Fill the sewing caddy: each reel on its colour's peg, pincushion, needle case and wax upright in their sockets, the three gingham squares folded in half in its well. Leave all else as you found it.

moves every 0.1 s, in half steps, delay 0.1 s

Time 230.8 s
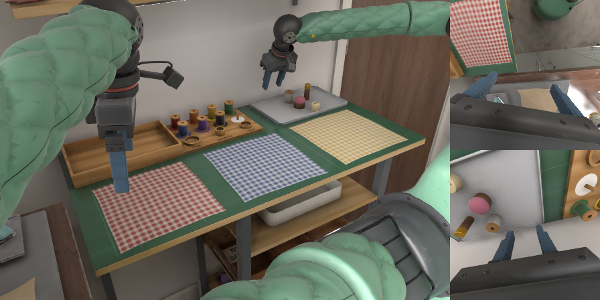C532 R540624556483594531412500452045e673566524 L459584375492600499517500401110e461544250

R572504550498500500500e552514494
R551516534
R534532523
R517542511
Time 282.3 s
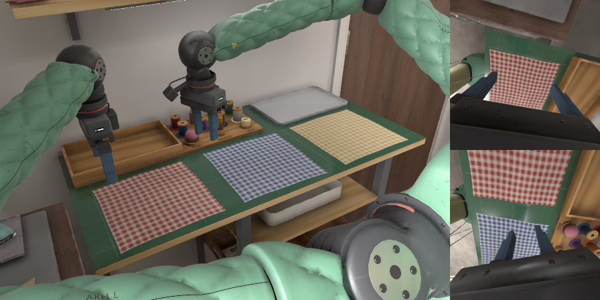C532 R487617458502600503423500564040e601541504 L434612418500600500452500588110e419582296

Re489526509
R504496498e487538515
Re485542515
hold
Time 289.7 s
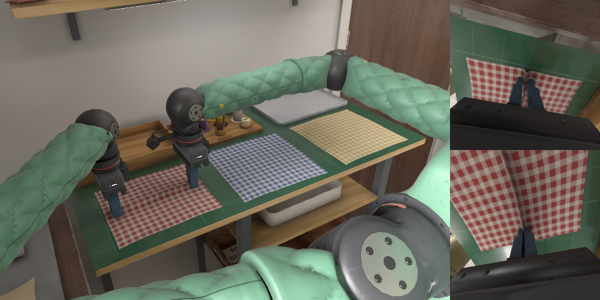C532 R477644443500600500452500588002e583595512 L434644418500600500452500588011e419592293

L504498500500500500495
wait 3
R504498500
L502500500
hold
R502500500 L502498500
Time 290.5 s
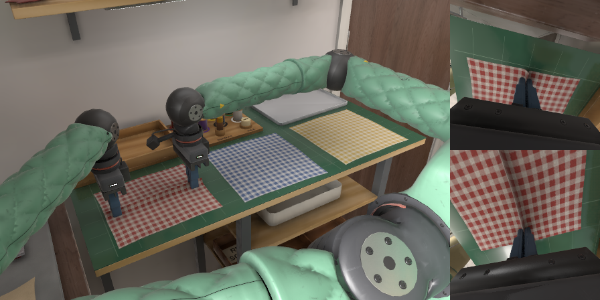C532 R477644443500600500452500588002e583595512 L434644418500600500452500588002e419592293

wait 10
R502498500
hold
hold
R504500500
hold
hold
hold
hold
hold
hold
R502498500
hold
R502500500
hold
hold
hold
hold
L502500500
hold
L502498500
hold
hold
hold
hold
hold
hold
hold
hold
R504492500 L502494500
R504486500 L504486500
R502476498 L504474500
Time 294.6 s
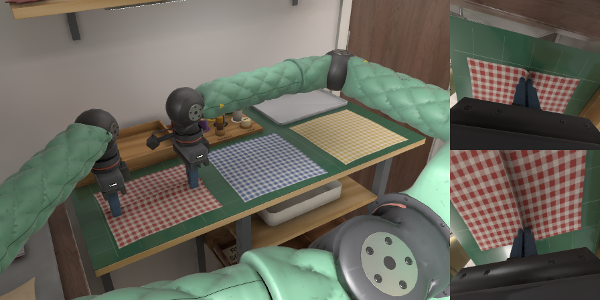C532 R477644443500600500452500588002e583595512 L434644418500600500452500588002e419592293

R504466498 L504466498
R504456498 L504456498
R504452500 L504450498
R502450500 L502448500
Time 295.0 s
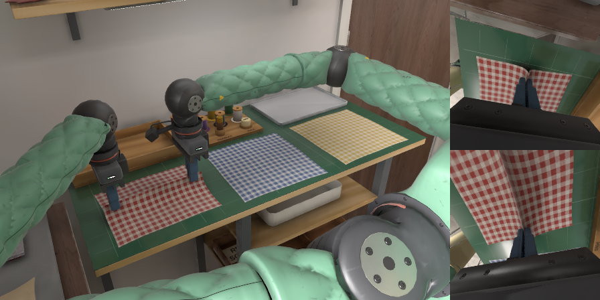C532 R477638443500600500452500588002e583592512 L434638418500600500452500588002e419591293

R502450500 L502450500
R502450500 L504448500
R502448500 L504446500
R504448498 L504450498e499484508
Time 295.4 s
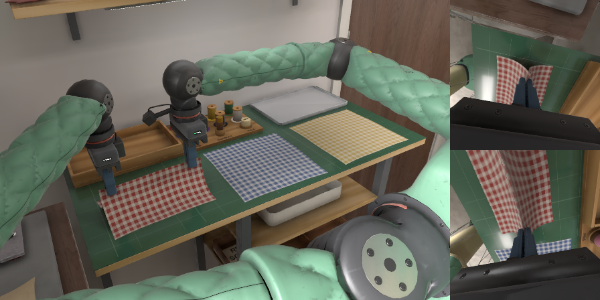C532 R477627443500600500452500588002e583586511 L434627418500600500452500588002e419589294

R504450498 L504450498e499482508
R504458498 L504456500e499484508
R502464500 L502464500
R502474500 L502472500
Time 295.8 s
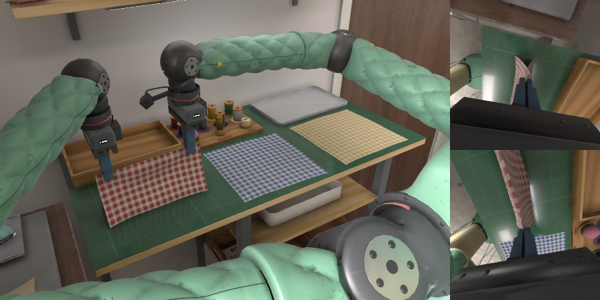C532 R477618443500600500452500588002e583580510 L434617418500600500452500588002e419585295

R502482500 L504480500
hold
hold
hold
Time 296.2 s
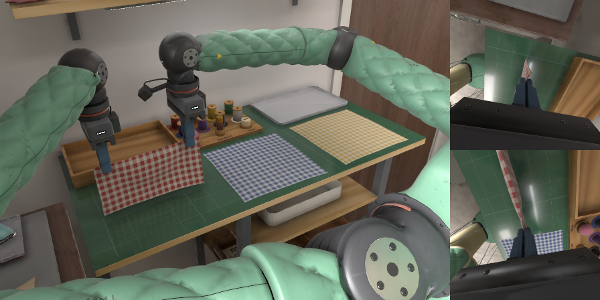C532 R477614443500600500452500588002e583579509 L434613418500600500452500588002e419584296

hold
hold
hold
L502496500
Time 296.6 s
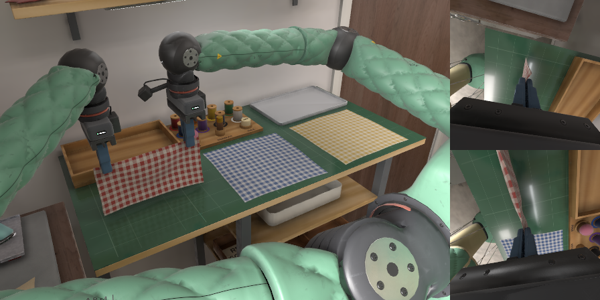C532 R477614443500600500452500588002e583579509 L434614418500600500452500588002e419584296

hold
hold
hold
R504496498
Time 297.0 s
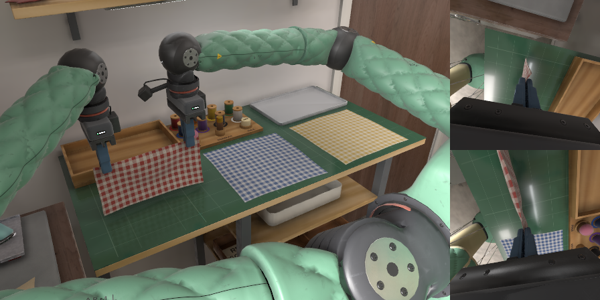C532 R477614443500600500452500588002e583579509 L434614418500600500452500588002e419584296

hold
hold
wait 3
R500498504 L500498504
R497498508 L497498508502500500500
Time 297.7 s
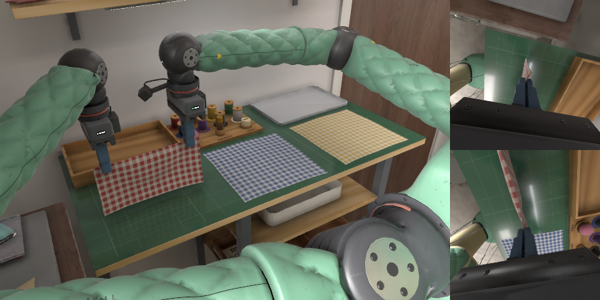C532 R477614443500600500452500588002e583579509 L434614418500600500452500588002e419584296

R493498515502500502500 L493498513
R489500517 L490498519502500502500
R484500523502500502500 L484498525
R480500530 L480500530502500502500
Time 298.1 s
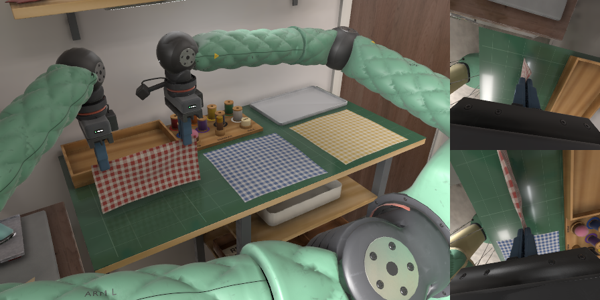C532 R475614446499600501452499588002e583579509 L432614422499600501452499588002e418583298

R481500534502500502500 L481500532
R481500532504500502500 L481500534502500502500
R481500532 L481500534504500502500e494486531
R480500530502500502500 L479500532504500502500e496482526
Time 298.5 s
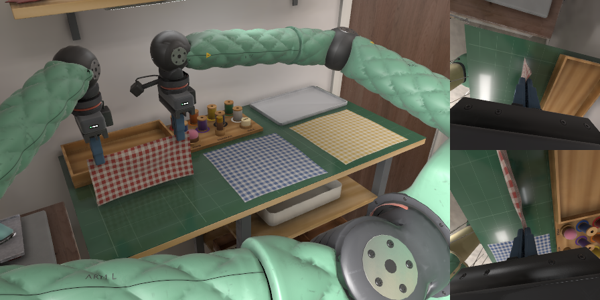C532 R470615454499600503452497588002e582579509 L427615429499600502452497588002e417581303

R479500532 L479498532
R479500532502500502500 L479498532502500504500
R481502532504500502500 L481500532
R481502532504500504500 L481500532504500502500
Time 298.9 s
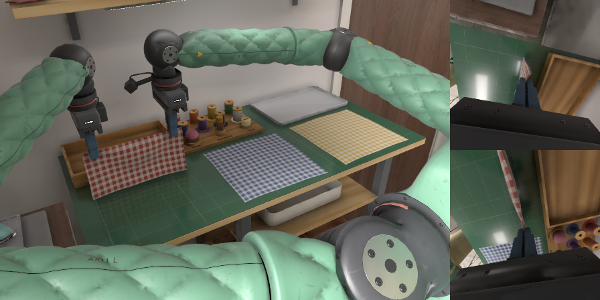C532 R465616461498600504452496588002e581579508 L422615436497600504452495588002e417577308

R481500532 L479500534
R483502532502500502500 L481502532502500502500
R483504532504500502500 L481504532504500504500
R481506532504500504500 L483504532e497490532
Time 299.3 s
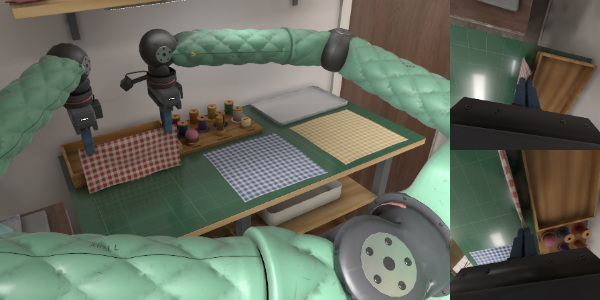C532 R460617468497600506452493587002e580579508 L417617444497600506452493587002e416576314

R483508532504500504500 L485506531504500502500
R485510531504500502500 L485508533504500504500
R485512531504500502500 L483512534504500504500
R485514531504500504500 L485514531504500504500
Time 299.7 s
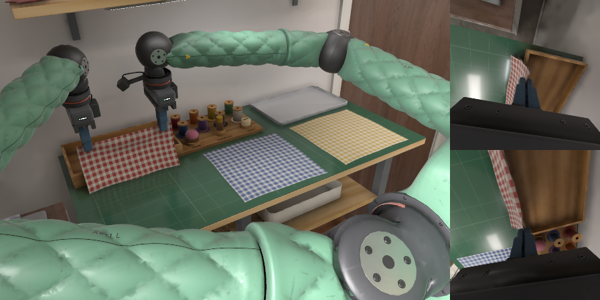C532 R456620475495599509452490587002e579580507 L412619451495599509452490587002e415574319

R485516531504500504500 L484514529504500502500
R486514529 L486514529504500502500
R486516527502500502500 L486516529e497498536
R486518527502500502500 L486516529504500502500e499494534
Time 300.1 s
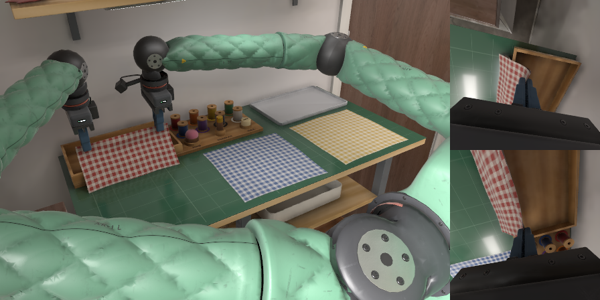C532 R452624482494599511452487587002e578582507 L409623458494599511453487587002e415574324

R486518529504500502500 L486516529
R486518529 L486518529502500504500
R486518529502500504500 L486520529502500504500
R488518527502500504500 L486518529
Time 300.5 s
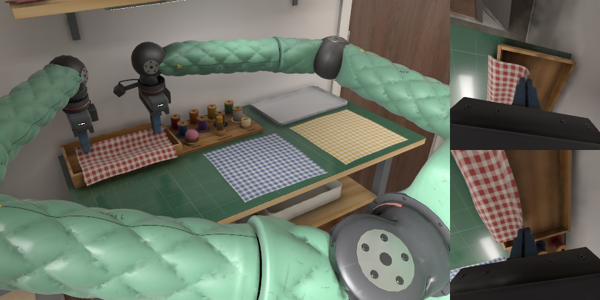C532 R448629489493599513453485587002e576584506 L405628465493599513453485587002e415573330

R488516527 L486516529504500502500
R486518529502500502500 L486518529
R486520529504500502500 L486518527
R486518527 L486518527502500502500
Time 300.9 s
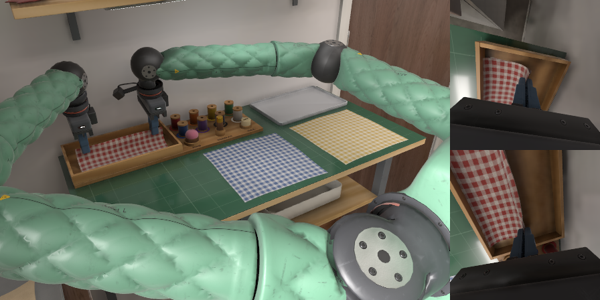C532 R445633495492599515453483587002e575586506 L401633471492599515453483587002e414574335

R488516525502500502500 L488516527e499504540
R490514523502500502500 L488514525504500502500e499504538
R492512519502500502500 L492510521e501502532
R493508515502500502500 L493508515502500502500e500506528
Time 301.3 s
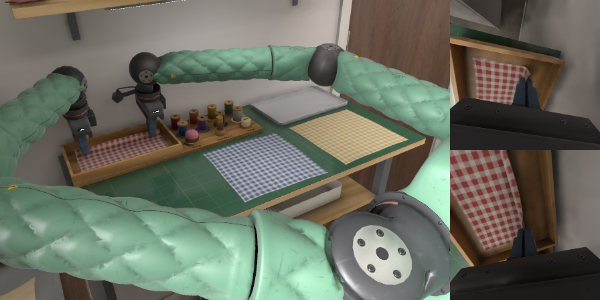C532 R442638501491598516453482586002e574589505 L398637477491598517453481586002e414575341

R497504510 L497504510
R499502508 L498502506
hold
hold
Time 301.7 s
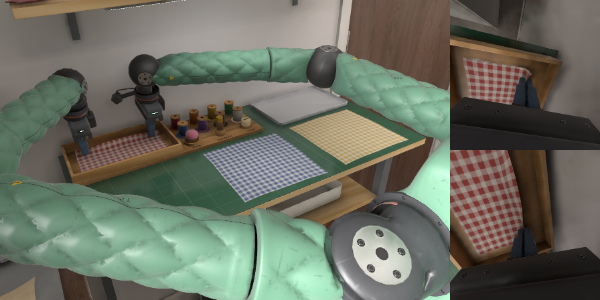C532 R440639503491598517453481586002e573590504 L397639479491598517453481586002e414575343

L502496500
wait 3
R502498500500500500520 L504496498500500500520
hold
R504496498 L502496500
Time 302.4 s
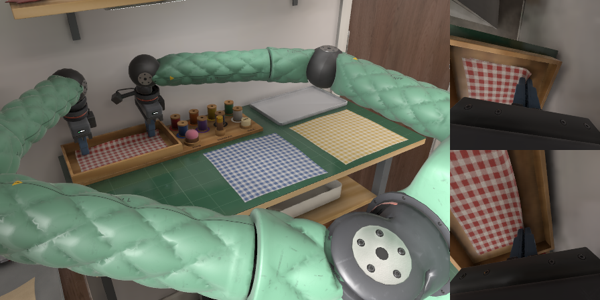C532 R440640503491598517453481586006e572590504 L397639479491598517453481586002e414575344

hold
R502494500 L502494500
R500494504 L502492502
R500490506 L500488506
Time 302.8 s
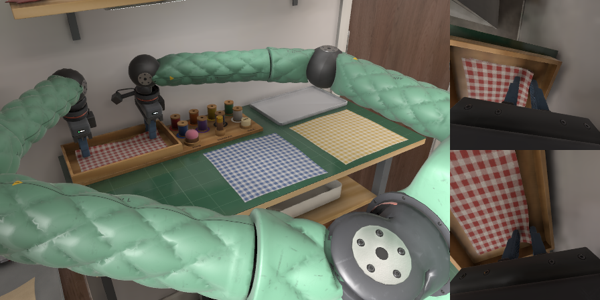C532 R440639503491598517453481586022e572590504 L397639479491598517453481586022e414575344

R498484506 L499486508
R498478506 L498480506
R500472502 L500472502
R504468498 L504466498
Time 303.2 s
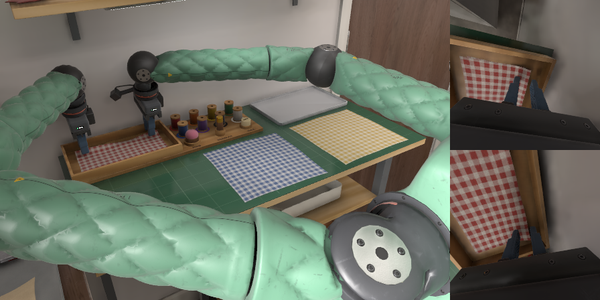C532 R439637505491598517453481586022e572588504 L396637481491598517453481586022e415574345

R507464491 L507462493498498500500
R511466485500500498500 L511464487
R514468481498500498500 L514468481498500500500
R514470477 L514472477498500498500e502492498
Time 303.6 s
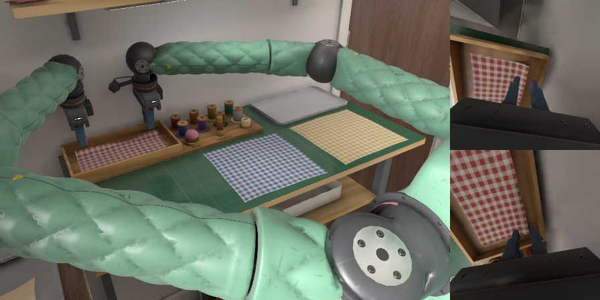C532 R440630504491598517453481586022e572585503 L397630480491598516452481586022e415572344

R516470477496500498500 L516470477496500498500
R514474481 L514472479
R511482487 L511480485498500498500
R507488491 L507488491
